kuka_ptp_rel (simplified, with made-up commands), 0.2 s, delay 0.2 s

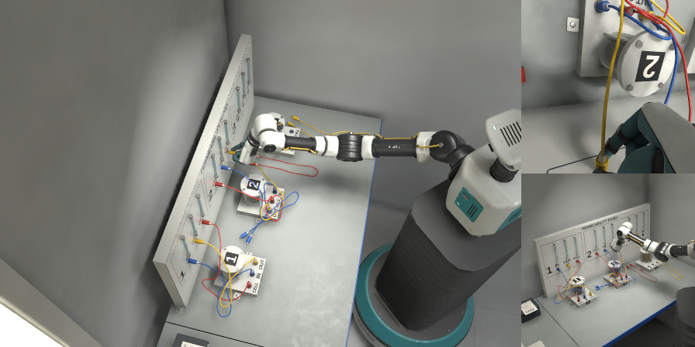R joints 49 44 59 32 -80 -119, 550 -678 189, 41 -73 -54, 25 66 -71, 3, tips 15 34 125, 17 59 126, 7 45 62, -10 43 55, -22 42 50. Torso joints 312. Base. Camera 1001 314 1762, -26 -46 -85, -86 51 -1

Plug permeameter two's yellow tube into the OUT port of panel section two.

PTP_REL {A1 1.09, A2 -0.39, A3 -1.52, A4 -0.59, A5 0.39, A6 -0.75}
GRIP(0.0)
SET_thumb({thumb_x 0.8, thumb_y 5.2, thumb_z -3.1})
SET_index({index_x 1.2, index_y -5.9, index_z -3.9})
